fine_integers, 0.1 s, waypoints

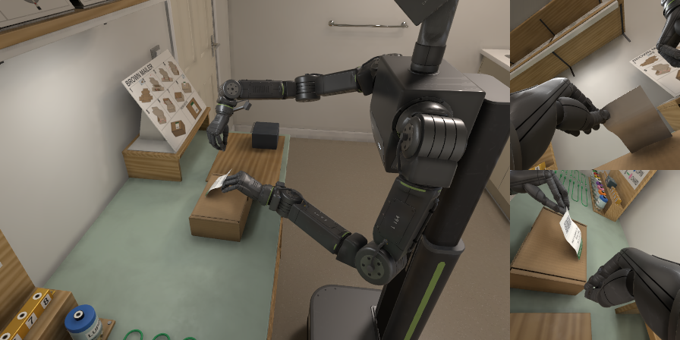R 595 -159 1012, -13 7 -99, 47 88 0, 0, tips 12 35 104, 18 42 106, 3 41 105, -10 42 102, -24 44 92. L 544 34 1000, 90 -21 -38, -41 -7 -91, 0, tips 25 -40 103, 17 -38 104, 4 -36 104, -10 -38 102, -23 -40 92. Base. Camera 346 826 1599, 11 -82 -56, -99 -13 -1
59511,-15888,101158,-7323,-29129,-498,0,1221,3466,10412,1800,4240,10557,304,4113,10508,-1049,4226,10235,-2360,4372,9221,54390,3387,99975,-14992,16081,-12172,0,2496,-4015,10323,1692,-3755,10382,371,-3607,10406,-1049,-3794,10234,-2333,-3970,9209,0,0,0

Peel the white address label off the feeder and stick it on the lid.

59646,-12359,100440,-7353,-29167,-459,49,1259,3797,10316,1754,3921,10446,311,4057,10485,-1049,4240,10234,-2360,4366,9221,53041,3404,98350,-14909,16126,-12178,0,1396,-4115,10223,1592,-3756,10382,372,-3597,10398,-1050,-3791,10235,-2339,-3966,9209,-5,11,0
